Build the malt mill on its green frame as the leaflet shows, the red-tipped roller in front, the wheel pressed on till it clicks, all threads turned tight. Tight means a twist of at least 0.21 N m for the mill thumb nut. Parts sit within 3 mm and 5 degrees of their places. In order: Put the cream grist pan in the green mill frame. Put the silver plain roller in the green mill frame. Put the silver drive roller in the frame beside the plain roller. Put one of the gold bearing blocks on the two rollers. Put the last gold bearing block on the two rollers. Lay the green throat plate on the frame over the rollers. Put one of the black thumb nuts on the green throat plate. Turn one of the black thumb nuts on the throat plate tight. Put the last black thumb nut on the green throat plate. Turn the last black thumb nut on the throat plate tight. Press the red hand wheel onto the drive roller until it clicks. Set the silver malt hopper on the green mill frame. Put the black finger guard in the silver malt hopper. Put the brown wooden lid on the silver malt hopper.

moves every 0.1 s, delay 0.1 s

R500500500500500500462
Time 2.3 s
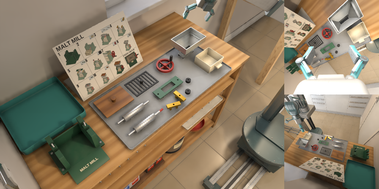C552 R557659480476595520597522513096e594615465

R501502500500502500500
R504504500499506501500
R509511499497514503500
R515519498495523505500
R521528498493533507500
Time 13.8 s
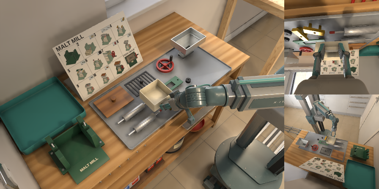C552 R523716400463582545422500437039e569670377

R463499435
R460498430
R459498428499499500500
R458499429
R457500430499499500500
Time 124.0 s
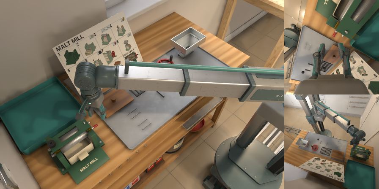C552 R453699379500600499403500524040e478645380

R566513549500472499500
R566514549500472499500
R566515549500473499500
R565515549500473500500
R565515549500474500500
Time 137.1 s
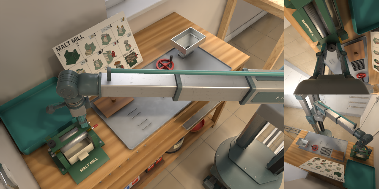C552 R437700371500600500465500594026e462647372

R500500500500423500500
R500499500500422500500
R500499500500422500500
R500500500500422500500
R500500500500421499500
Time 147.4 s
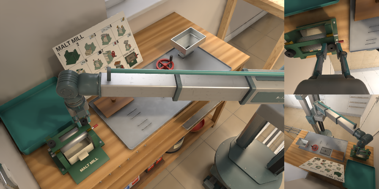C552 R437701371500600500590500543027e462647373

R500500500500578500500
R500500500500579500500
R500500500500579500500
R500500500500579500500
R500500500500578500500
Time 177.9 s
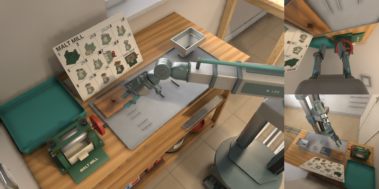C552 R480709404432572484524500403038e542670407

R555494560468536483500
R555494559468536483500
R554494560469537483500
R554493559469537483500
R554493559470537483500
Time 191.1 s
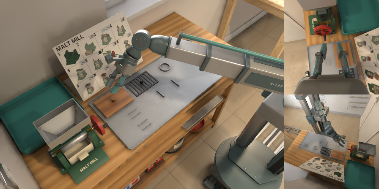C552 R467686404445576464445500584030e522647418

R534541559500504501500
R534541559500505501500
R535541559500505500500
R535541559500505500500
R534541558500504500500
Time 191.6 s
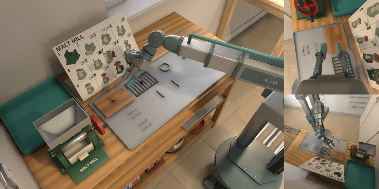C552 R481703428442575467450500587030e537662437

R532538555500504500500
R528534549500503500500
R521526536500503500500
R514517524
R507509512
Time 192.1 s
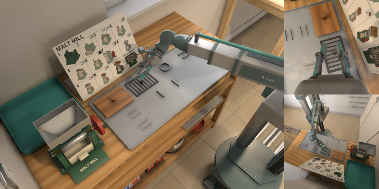C552 R494718450440574470455500589030e550675454

R503504506
R501501502
hold
hold
hold
hold
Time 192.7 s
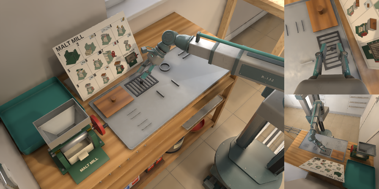C552 R496720453440574471456500590030e551677456

R500503500
R500508500
R500517500
R500525500
R500530500
R500530500
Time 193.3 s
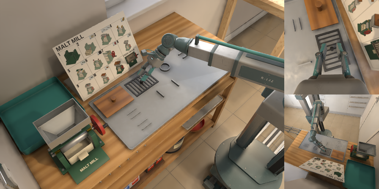C552 R496726453440574471456500590030e551681456

R500524500
R501516500
R501508500
hold
hold
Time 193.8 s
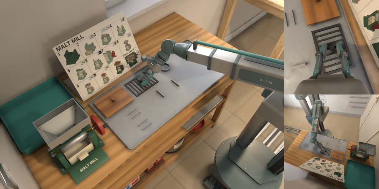C552 R496734453440574471456500590030e551688456

hold
R500500500500500500470
hold
hold
hold
hold
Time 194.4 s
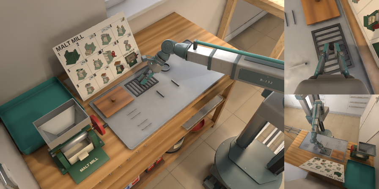C552 R496734453440574471456500590015e551688456

hold
hold
hold
R499495500
R498489499
R495476494
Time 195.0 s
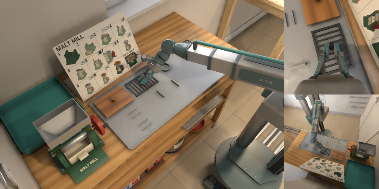C552 R496734453440574471456500590014e551688456

R491463488
R484450478
R476442469500500499500
R469438462
R466438457
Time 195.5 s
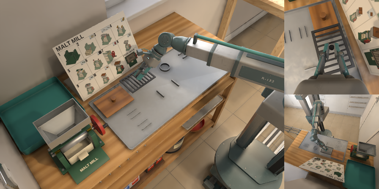C552 R490716445441575471456500590014e547675451

R464438454500500500500
R463439453500499500500
R461440451
R460443450500499499500
R458447447
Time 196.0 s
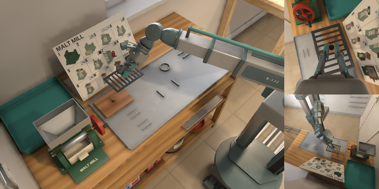C552 R475691426442576471455500590014e533653436

R456452445
R454459442
R452465439
R450472437500500501500
R449479435
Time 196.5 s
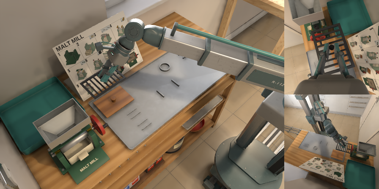C552 R456672403443576471455500589014e514636417

R448485434499500502500
R448490434499501502500
R451495438499501502500
R456497444
R467499459
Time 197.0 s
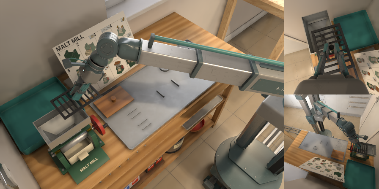C552 R434667377441575471456500590014e494630394

R479499473499500501500
R489500486
hold
R498500498
hold
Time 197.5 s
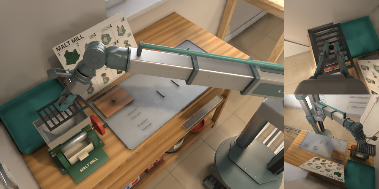C552 R426667367440574470456500590014e485630384

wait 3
R500501497
R499502494
R498504488
R497506484
R497508482
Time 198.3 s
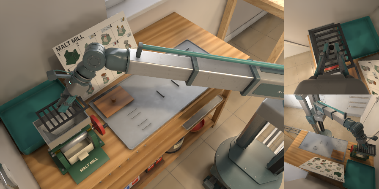C552 R426668366440574470456500590014e484631383

R497509483
R498509489
R499508493
R499509497
R500511499
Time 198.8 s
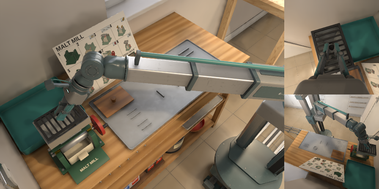C552 R425671360440574470456500590014e483634378

R500515500
R500518500
R500519500
R500519500
R500514500
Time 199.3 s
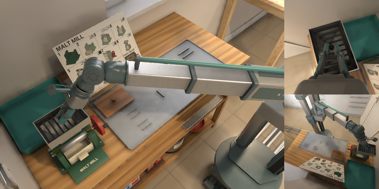C552 R425677360440574470456500590014e483639378

R501510500
hold
hold
R500501500
hold
hold
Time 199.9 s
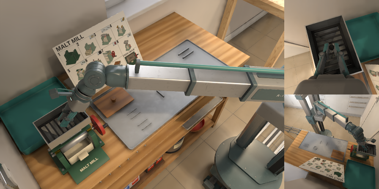C552 R425681360440574470456500590014e484643378

R500501500500500500515
hold
hold
hold
hold
hold
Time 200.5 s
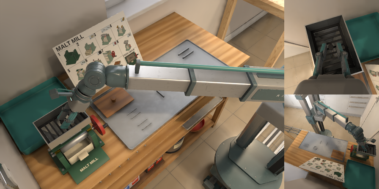C552 R425682360440574470456500590029e484643378

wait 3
R501496500500500500514
R502491501
R505480504
R509472509
R516467520500501500500
R522469533500502501500
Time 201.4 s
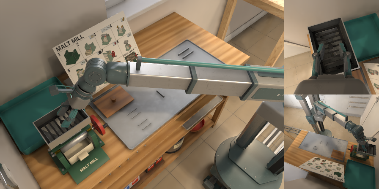C552 R426677361440574471456500590044e485639378

R529483547499503501500
R532500556499504501500
R533521559499504501500
R531537558500505501500
R529549556500505501500
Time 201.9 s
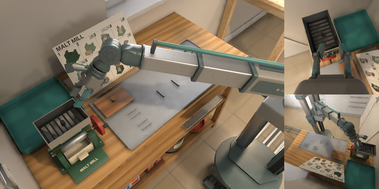C552 R438671379438573472460500591043e497635393

R528554554500505501500
R528558552500505501500
R528559551500505501500
R528559551500505502500
R527558550500504501500
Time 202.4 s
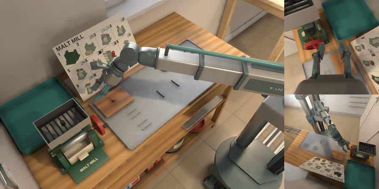C552 R450693401435572476466500594043e511655410

R525555547500504501500
R522549542500504501500
R517537532
R512524521500502500500
R506512511
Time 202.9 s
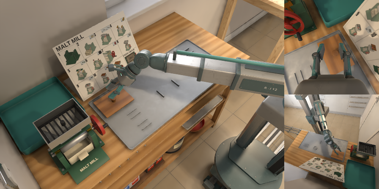C552 R460715419432571480471500596043e523674424

R503506505
hold
hold
hold
hold
hold
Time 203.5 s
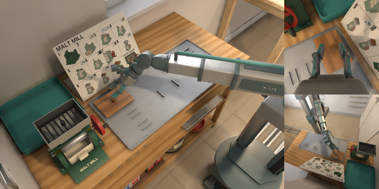C552 R462718422432571480472500596043e524677427

R500503500
R500508500
R500517500
R500525500
R500530500
R500530500
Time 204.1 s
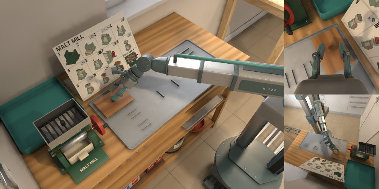C552 R462724422432571480472500596043e524681427

R500523500
R500516500
R500508500
hold
hold
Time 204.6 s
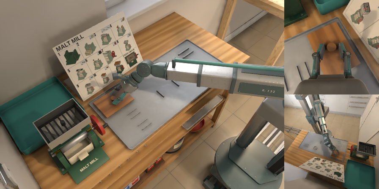C552 R462732422432571480472500596044e524688427

hold
R500500500500500500460
R500500500500500500460
R500500500500500500460
R500500500500500500462
hold
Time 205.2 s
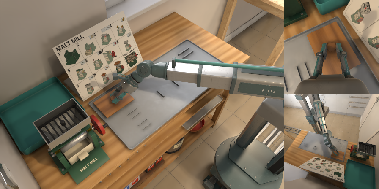C552 R462732422432571480472500596027e524689427

hold
hold
hold
R500496500
R500489500
R499474498
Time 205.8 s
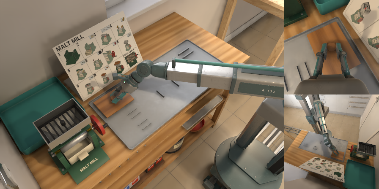C552 R462731422432571480472500596026e524688427

R498459496
R496442493
R494430491
R492422488
R491418486
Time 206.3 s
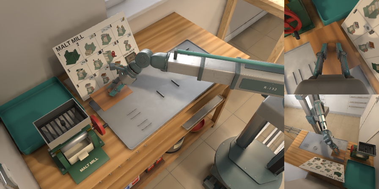C552 R460711420432571480472500596026e523673425

R489418482500499500500
R486420478
R481426470
R475434462
R468448451
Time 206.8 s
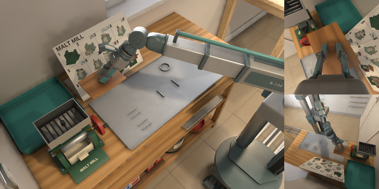C552 R454678411433571480471500596026e518645419

R462461443
R457475436
R455485432
R457493434
R462498441
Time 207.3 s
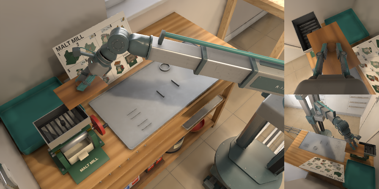C552 R438665387433571480472500596026e502631399

R472499456
R482499471
R491499485
R496500493
hold
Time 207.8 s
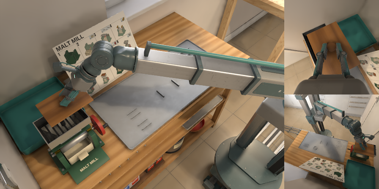C552 R428665372433571480472500596026e491630384

hold
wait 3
R499500497
R499501493
R497502485
R496503477
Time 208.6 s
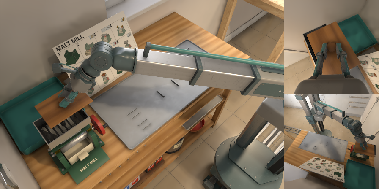C552 R427665371433571480471500596026e490630383

R495505473
R495507473
R496508479
R498508486
R499508494
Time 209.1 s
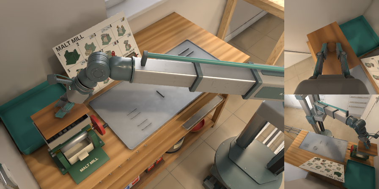C552 R425667361433571480471500596026e488632374

R500508498
R500508499
R500508500
R500507500
R501506500
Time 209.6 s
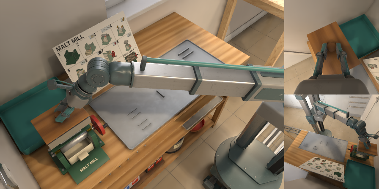C552 R425671359433571480471500596026e488635373

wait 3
R500500500
hold
hold
R500500500500500500520
hold
hold
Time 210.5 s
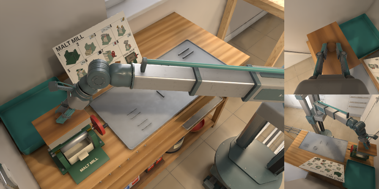C552 R425672359432571480471500596026e488636373

hold
hold
hold
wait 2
R501497501500500500524
R504494501
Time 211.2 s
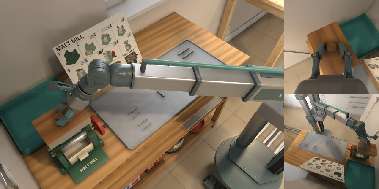C552 R425672359432571480471500596046e488636373

R510486503
R518480505
R530477508
R542478511
R554484513
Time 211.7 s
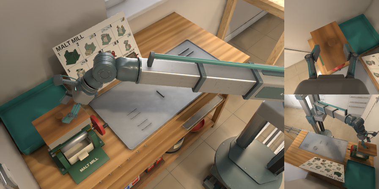C552 R432666361432571480471500596070e493632374

R561488514
R561493514
R556495513
R541497510
R527498506
